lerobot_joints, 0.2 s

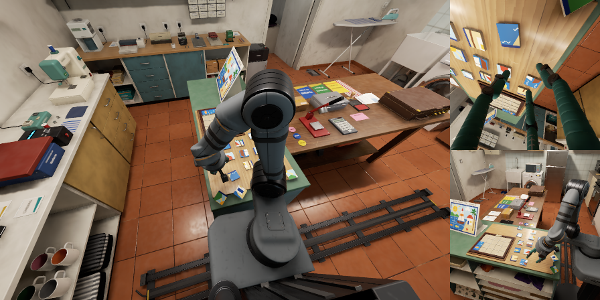R joints 10 -78 6 146 -59 43 36, 413 118 74, 42 -15 -90, -79 43 -44, 70. Torso joints 750. Base. Head -10 52. Camera 13 155 697, 60 -11 -79, -18 -98 0
{"j1.pos": 9.8, "j2.pos": -78.5, "j3.pos": 6.3, "j4.pos": 146.3, "j5.pos": -58.8, "j6.pos": 42.8, "j7.pos": 36.4, "grip.pos": 55, "t1.pos": 750.0, "forward.pos": 0.0, "left.pos": 0.0, "turn_left.pos": 0.0, "pan.pos": -10.1, "tilt.pos": 52.2}

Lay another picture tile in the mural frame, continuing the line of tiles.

{"j1.pos": 12.2, "j2.pos": -95.9, "j3.pos": 7.6, "j4.pos": 144.5, "j5.pos": -48.6, "j6.pos": 50.0, "j7.pos": 17.5, "grip.pos": 55, "t1.pos": 750.7, "forward.pos": 0.0, "left.pos": 0.1, "turn_left.pos": 0.0, "pan.pos": -10.2, "tilt.pos": 52.2}
